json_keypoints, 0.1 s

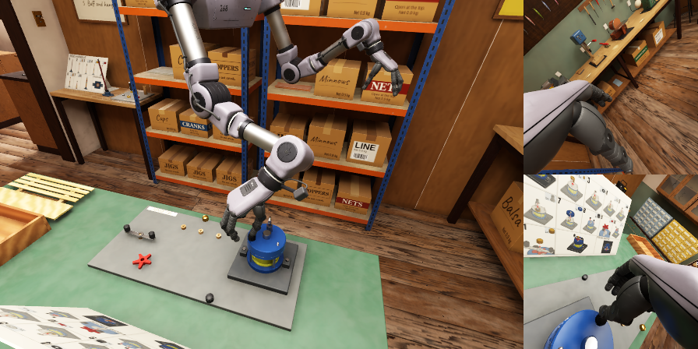R 441 -437 153, -3 -3 -100, -60 -80 4, 27, tips 15 25 125, 22 67 125, 5 68 125, -11 40 65, -27 38 59. L 531 326 354, 0 0 -100, -100 0 0, 96, tips 15 12 123, 26 -105 124, 5 -106 125, -16 -106 122, -40 -102 103. Base. Camera 708 -795 612, -45 71 -55, 83 55 4
{"right": {"points": [444.6, -433.6, 273.4, 455.2, -418.0, 152.6, 427.1, -455.8, 154.4], "thumb": [15.1, 25.4, 124.7], "index": [22.3, 67.3, 125.1], "middle": [5.0, 67.8, 125.3], "ring": [-11.4, 40.4, 65.3], "little": [-27.1, 37.8, 58.6]}, "left": {"points": [530.6, 326.3, 474.1, 472.6, 326.1, 354.1, 588.6, 326.1, 354.1], "thumb": [15.0, 12.0, 123.1], "index": [25.9, -105.4, 124.4], "middle": [5.0, -106.2, 125.3], "ring": [-16.1, -106.3, 121.7], "little": [-39.7, -102.0, 103.2]}, "base": [0.0, 0.0, 0.000]}

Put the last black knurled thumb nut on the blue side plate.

{"right": {"points": [437.0, -463.9, 263.1, 441.8, -446.4, 142.2, 429.6, -491.7, 144.3], "thumb": [15.3, 25.5, 124.7], "index": [22.2, 67.6, 125.0], "middle": [5.0, 67.9, 125.2], "ring": [-11.5, 40.3, 65.7], "little": [-27.4, 37.8, 58.8]}, "left": {"points": [530.5, 325.8, 474.2, 472.6, 325.7, 354.1, 588.6, 325.8, 354.2]}, "base": [-0.1, -0.1, 0.000]}
